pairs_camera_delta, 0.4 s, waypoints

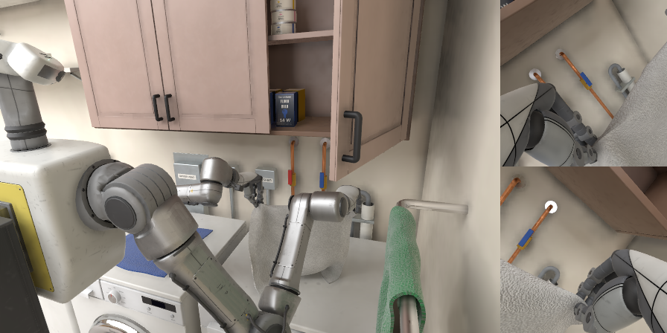R 309 143 988, 37 63 69, 44 -77 46, 0, tips 19 51 129, 25 67 135, 6 68 136, -11 63 131. L 28 122 1098, 28 81 52, -63 56 -53, 1, tips 16 -38 135, 26 -53 135, 8 -56 136, -12 -52 132. Camera 754, -5 -95 -32

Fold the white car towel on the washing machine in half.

R: position x=+27 y=-56 z=-1 rotation rx=+5.9 ry=+2.7 rz=-3.5 thumb thumb_x=+1 thumb_y=+16 thumb_z=-8 index index_x=-2 index_y=-15 index_z=-5 middle middle_x=-1 middle_y=-12 middle_z=-5 ring ring_x=+0 ring_y=-1 ring_z=+0 | L: position x=+29 y=-58 z=+3 rotation rx=+3.0 ry=+1.9 rz=-2.9 grip=-1 thumb thumb_x=+4 thumb_y=-34 thumb_z=-15 index index_x=-6 index_y=+18 index_z=-9 middle middle_x=-2 middle_y=+12 middle_z=-6 ring ring_x=+0 ring_y=+0 ring_z=-1
